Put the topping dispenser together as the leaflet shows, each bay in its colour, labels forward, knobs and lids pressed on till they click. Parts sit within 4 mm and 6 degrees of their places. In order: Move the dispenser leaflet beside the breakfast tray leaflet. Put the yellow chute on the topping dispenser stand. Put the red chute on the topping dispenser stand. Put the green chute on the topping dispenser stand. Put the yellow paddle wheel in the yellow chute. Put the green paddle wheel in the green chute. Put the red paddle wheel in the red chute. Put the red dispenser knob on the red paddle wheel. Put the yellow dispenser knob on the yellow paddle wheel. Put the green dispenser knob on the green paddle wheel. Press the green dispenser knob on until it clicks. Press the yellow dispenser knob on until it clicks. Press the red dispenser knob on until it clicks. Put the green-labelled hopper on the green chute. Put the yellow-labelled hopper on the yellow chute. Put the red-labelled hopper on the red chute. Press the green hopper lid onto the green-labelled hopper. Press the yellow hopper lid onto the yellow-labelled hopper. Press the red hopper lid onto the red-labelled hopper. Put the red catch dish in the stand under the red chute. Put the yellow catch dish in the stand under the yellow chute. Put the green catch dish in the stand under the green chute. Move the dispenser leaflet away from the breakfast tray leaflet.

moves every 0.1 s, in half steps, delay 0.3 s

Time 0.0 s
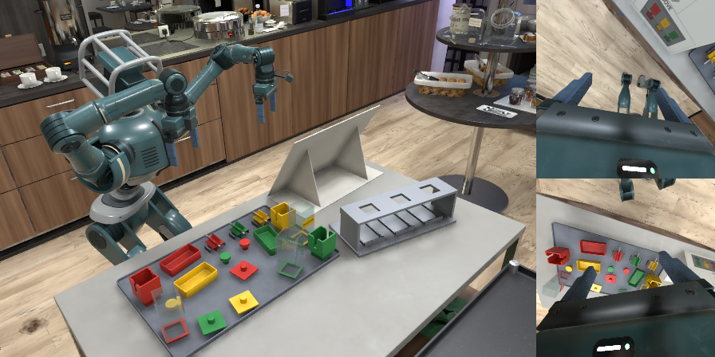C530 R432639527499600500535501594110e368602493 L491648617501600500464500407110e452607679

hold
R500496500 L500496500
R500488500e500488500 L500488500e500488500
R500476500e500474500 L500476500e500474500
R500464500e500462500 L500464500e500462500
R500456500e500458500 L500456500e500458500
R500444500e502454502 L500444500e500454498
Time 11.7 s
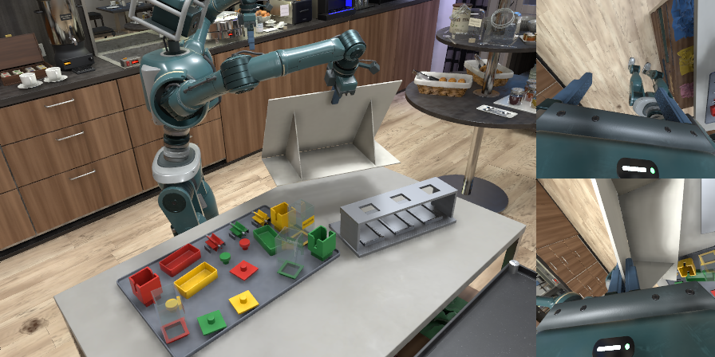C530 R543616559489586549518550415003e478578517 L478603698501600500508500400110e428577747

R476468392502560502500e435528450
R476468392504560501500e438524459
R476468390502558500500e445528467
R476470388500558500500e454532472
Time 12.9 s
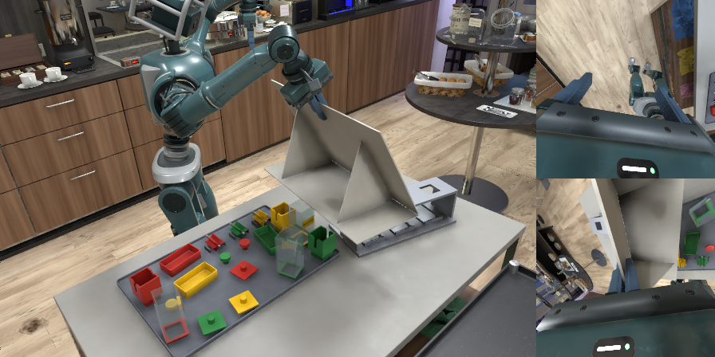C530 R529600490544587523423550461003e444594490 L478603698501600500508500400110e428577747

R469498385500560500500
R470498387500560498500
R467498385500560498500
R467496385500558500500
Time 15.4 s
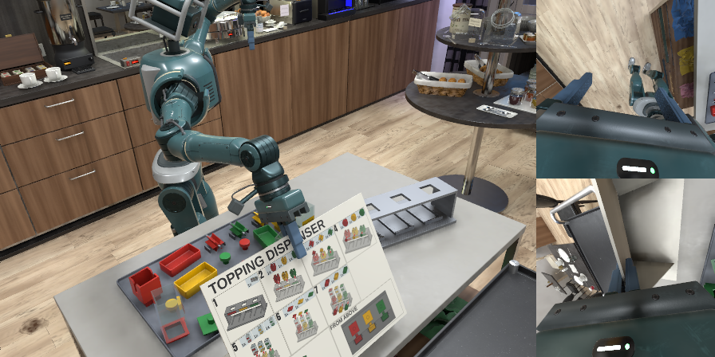C530 R509643414532587462445550567003e438609487 L478603698501600500508500400110e428577747

R500506500
hold
hold
hold
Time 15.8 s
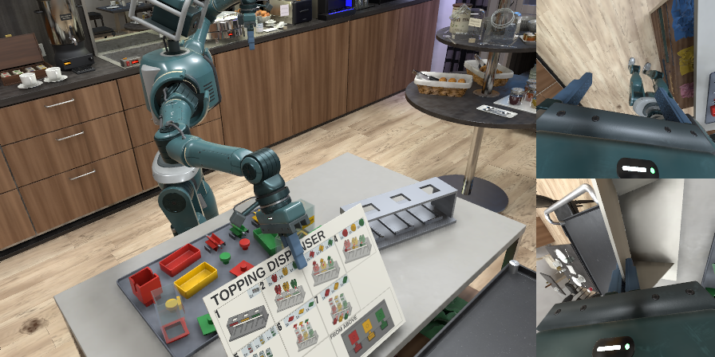C530 R509648415532587462445550567003e437610487 L478603698501600500508500400110e428577747

R500498500
hold
R500506500
R500514500498500498500
R500518500
R498516500
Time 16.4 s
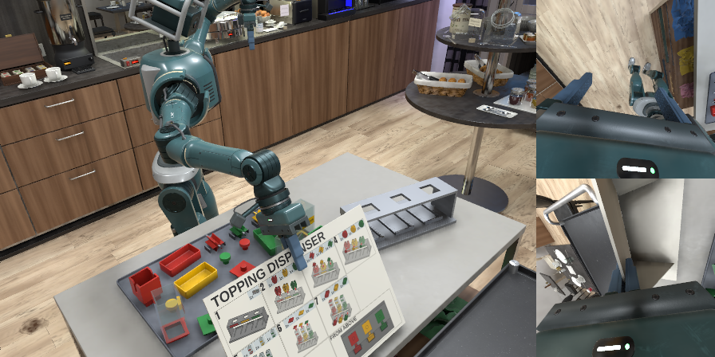C530 R509649415532587462445550567003e437610487 L478603698501600500508500400110e428577747

R498512500
hold
R500506498
hold
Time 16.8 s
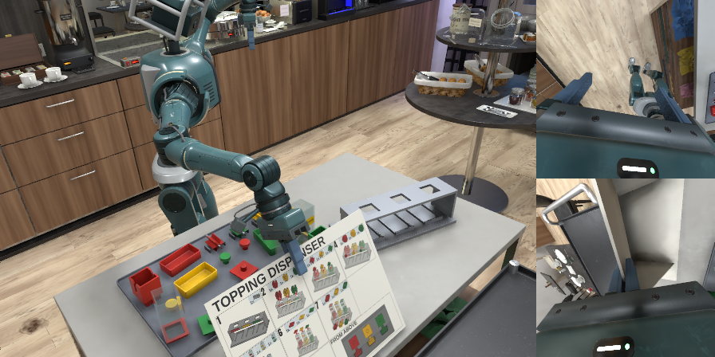C530 R509652415532586461445550566003e436611487 L478603698501600500508500400110e428577747

hold
hold
R500508498500500500540
R500508498500500500540
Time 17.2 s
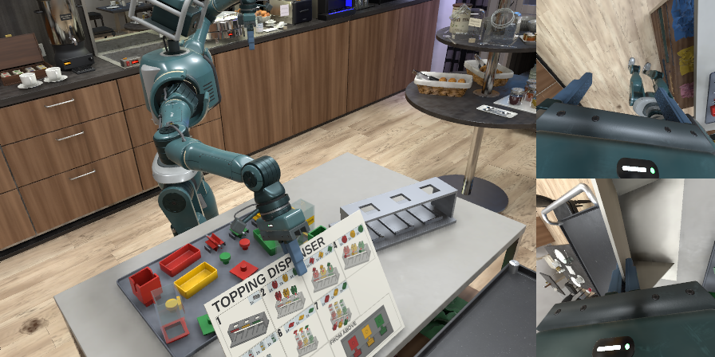C530 R509652415532586462444550566003e437611487 L478603699501600500508500400110e428577747

R500506498500500498538
hold
hold
hold
hold
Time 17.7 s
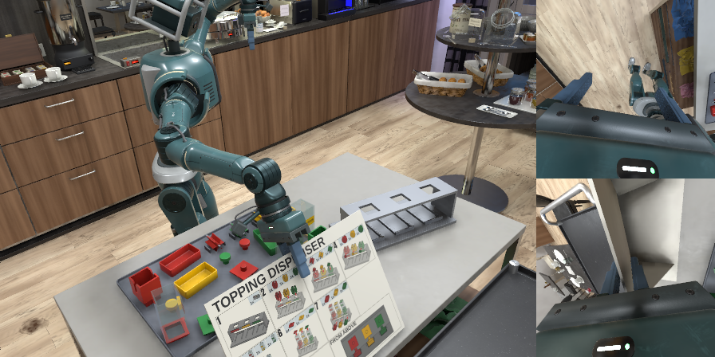C530 R509654415532587462444550566024e436611487 L478603698501600500508500400110e428577747

hold
R499488504
R493470511
R490452519500498502500
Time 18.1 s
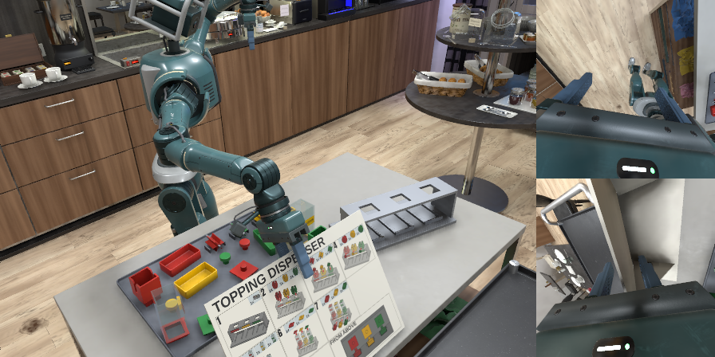C530 R509654415533586462445550566044e436611487 L478603698501600500508500400110e428577747

R488442530500496502500
R491440543502492504500
R495446555503488506500
R506460576503478510505
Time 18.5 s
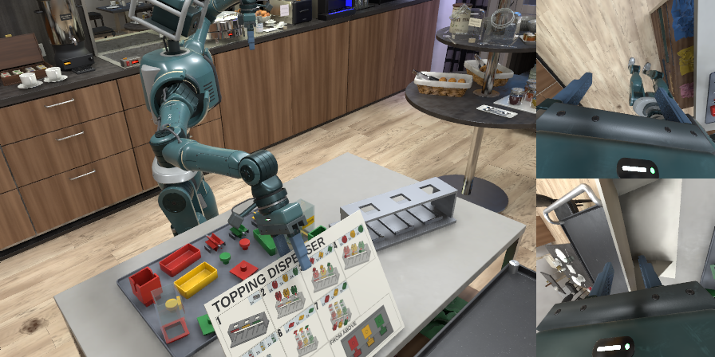C530 R508648417533586462444550566044e434612487 L478603698501600500508500400110e428577747

R516476599504466514500
R527490616504458518504e498510502
R532504623502454520500
R534512625502452520503
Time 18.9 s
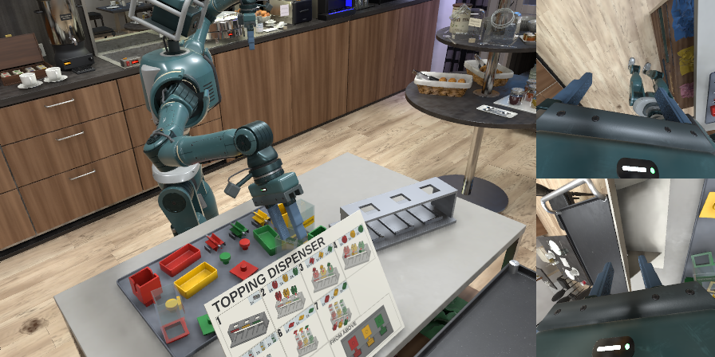C530 R507637428533588466436547561048e430615487 L478603698501600500508500400110e428577747

R530516625501452522500
R522514626499450520504
R512514629497448521500
R500514629495448521503
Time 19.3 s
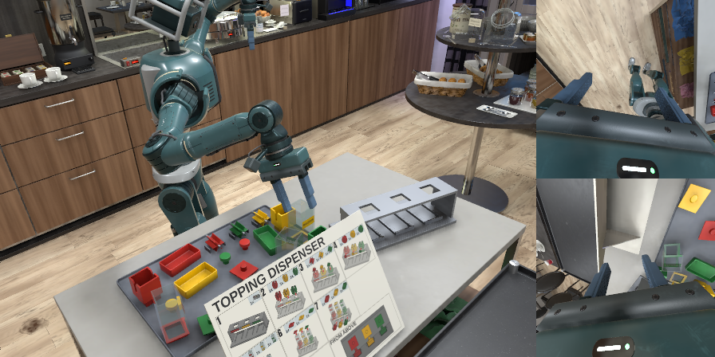C530 R512636452530592476415537538055e430616487 L478603698501600500508500400110e428577747

R488514627492450519500
R478514626490448519504
R469514625490448517500
R467516621488450516503
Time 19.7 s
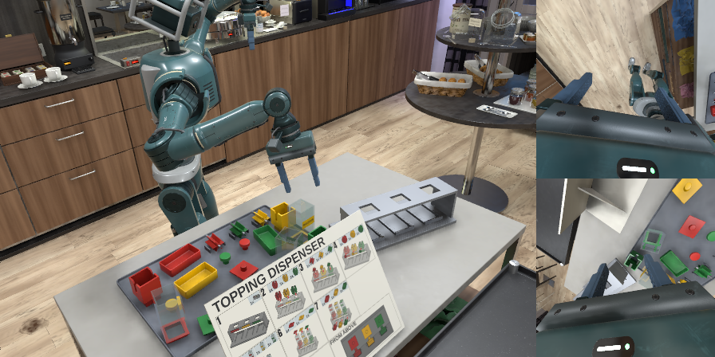C530 R514639478523596482403524504062e431614487 L478603698501600500508500400110e428577747

R465522619488450514500
R467542609488454514500
R472570594489460511500
R481594571491470507500
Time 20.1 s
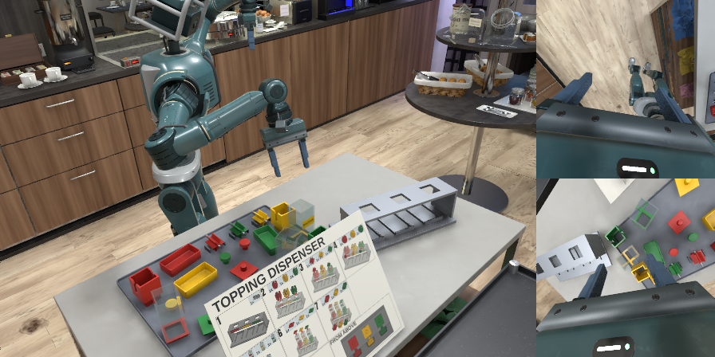C530 R508642503519596480406512468069e432613487 L478603698501600500508500400110e428577747

R489610542495482505500
R494610519498492502503
R497598504
R498580500502498500500
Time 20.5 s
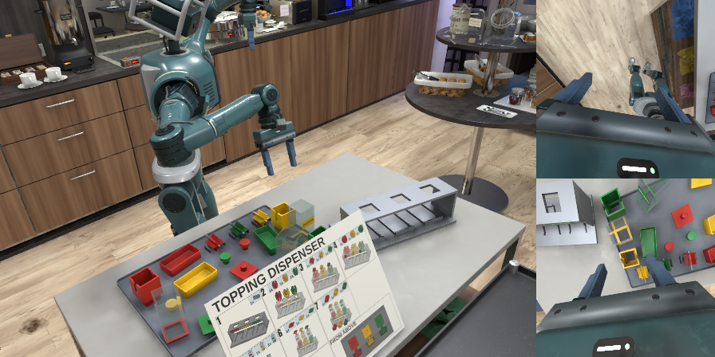C530 R502654522518595476418501443069e435611487 L478603699501600500508500400110e428577747

R500562500
R500542500
R500528500
R500518500
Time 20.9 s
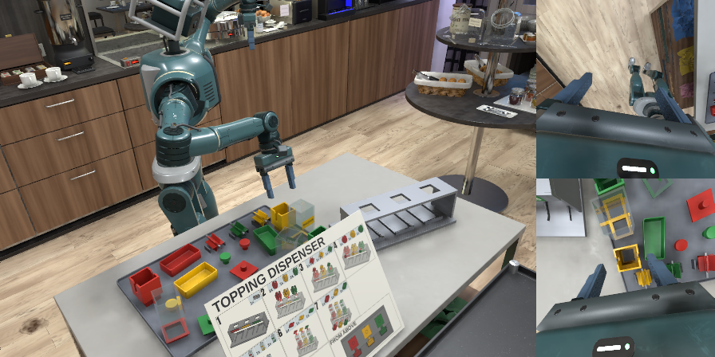C530 R501675524518596476420500440072e436612487 L478603698501600500508500400110e428577747

R500510500
R500506500
hold
hold
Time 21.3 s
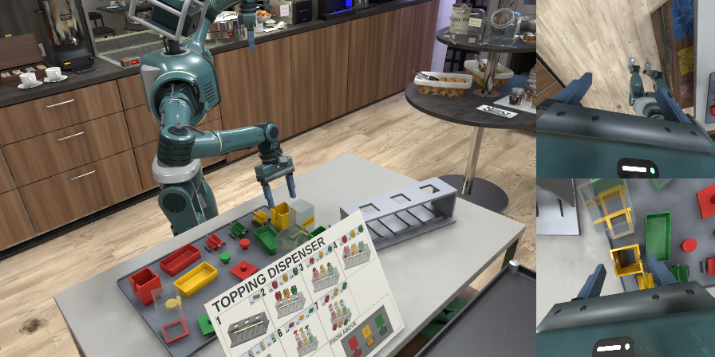C530 R501682525518596477420500439072e437612487 L478603698501600500508500400110e428577747

hold
R498520500
R498542500
R498550500
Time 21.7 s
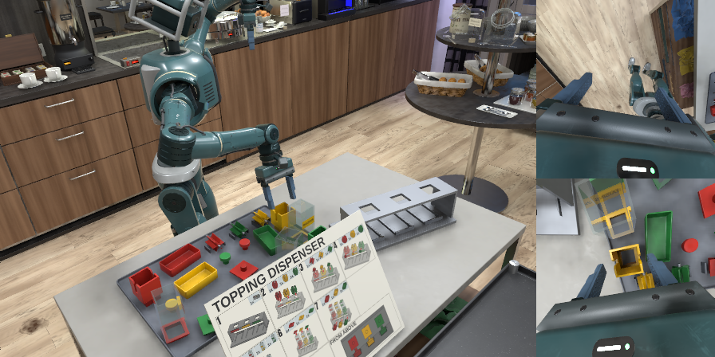C530 R501682525518596477420500439072e438612487 L478603698501600500508500400110e428577747

R500544500
R500530500
R500516500
hold
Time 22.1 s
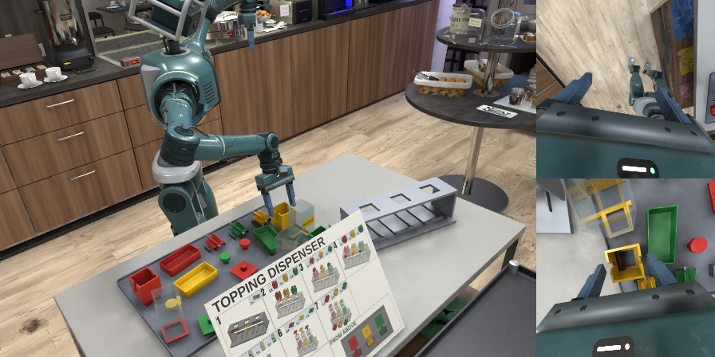C530 R500690525518596477420500439072e440612488 L478603698501600500508500400110e428577747

hold
R500500500500500500495
hold
R500500500500500500495
